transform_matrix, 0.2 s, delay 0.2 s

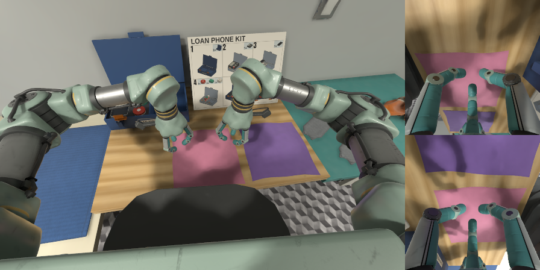R 430 -132 79, -1 5 -100, -89 45 3, 28, tips 0 -22 145, 18 11 144, -19 11 145. L 419 61 79, 0 -5 -100, 84 54 -3, 29, tips 0 23 146, 20 -11 146, -20 -11 146. Base. Head -4 53. Camera 101 -6 547, 60 -4 -80, -7 -100 0
right matrix: -0.453 -0.892 -0.007 0.430 -0.891 0.452 0.051 -0.132 -0.042 0.030 -0.999 0.079; gripper: 0.028; thumb: 0.000 -0.022 0.145; index: 0.018 0.011 0.144; middle: -0.019 0.011 0.145
left matrix: -0.545 0.839 0.000 0.419 0.837 0.544 -0.053 0.061 -0.044 -0.029 -0.999 0.079; gripper: 0.029; thumb: 0.000 0.023 0.146; index: 0.020 -0.011 0.146; middle: -0.020 -0.011 0.146
base: 0.000 0.000 0.000
head: -0.068 0.927

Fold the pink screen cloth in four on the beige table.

right matrix: -0.453 -0.891 -0.006 0.430 -0.890 0.452 0.051 -0.132 -0.043 0.029 -0.999 0.054; gripper: 0.004; thumb: 0.000 -0.008 0.140; index: 0.002 0.001 0.137; middle: -0.003 0.002 0.138
left matrix: -0.545 0.839 0.002 0.419 0.837 0.544 -0.053 0.061 -0.046 -0.028 -0.999 0.054; gripper: 0.030; index: 0.020 -0.012 0.146; middle: -0.020 -0.012 0.146
base: 0.000 0.000 -0.001
head: -0.070 0.927
